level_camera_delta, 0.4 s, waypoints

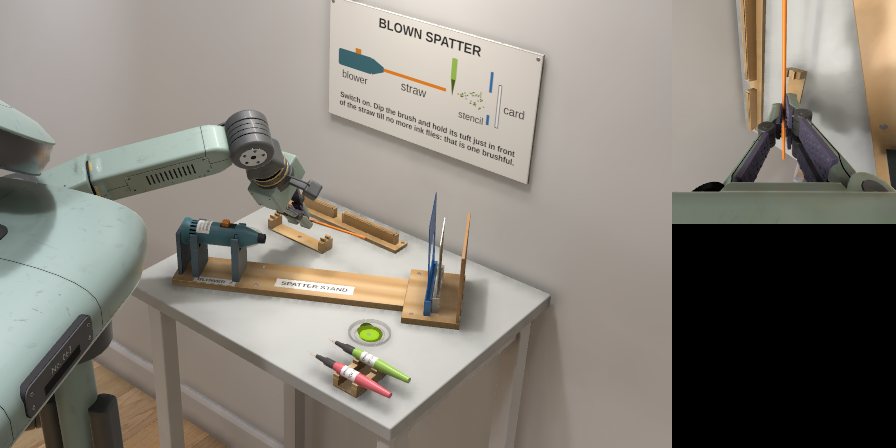R -45 887 1550, 30 82 49, -43 58 -69, 4. Base. Camera 956, 1 50 86, 100 -2 0

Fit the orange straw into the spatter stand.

R538480408500468499501 B500500500
